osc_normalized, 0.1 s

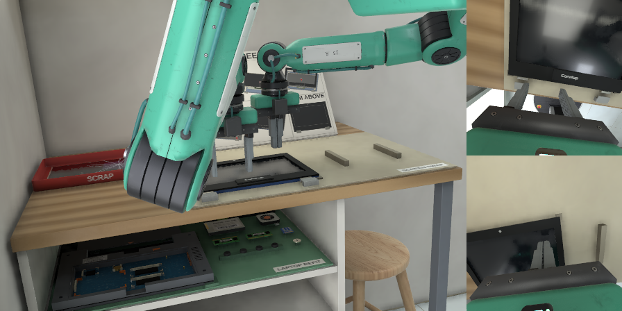R 592 4 59, 0 1 -100, -13 -99 -1, 1. L 452 179 60, 1 0 -100, -13 -99 0, 64. Base. Camera -428 508 342, 90 -34 -26, -37 -93 -7

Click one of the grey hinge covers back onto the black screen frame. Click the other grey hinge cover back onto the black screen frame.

[-0.131, 0.003, 0.007, 0.004, 0.002, 0.000, 0.36, -0.039, 0.091, 0.004, -0.001, 0.005, 0.001, 0.11, 0.000, 0.000, 0.000]
